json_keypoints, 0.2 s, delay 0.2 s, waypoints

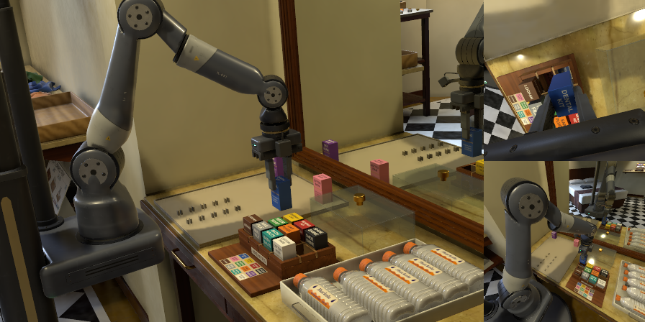R 437 -194 155, 0 0 -100, 100 -7 0, 32. Base. Camera -308 -1479 700, 43 85 -31, 87 -48 -10
{"arm": {"points": [437.1, -193.3, 274.8, 411.4, -191.8, 154.8, 462.8, -195.5, 154.8]}, "base": [0.0, 0.0, 0.000]}

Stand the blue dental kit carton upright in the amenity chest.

{"arm": {"points": [437.3, -193.5, 244.8, 413.4, -192.1, 124.9, 460.8, -195.1, 124.8]}, "base": [0.0, 0.3, 0.000]}
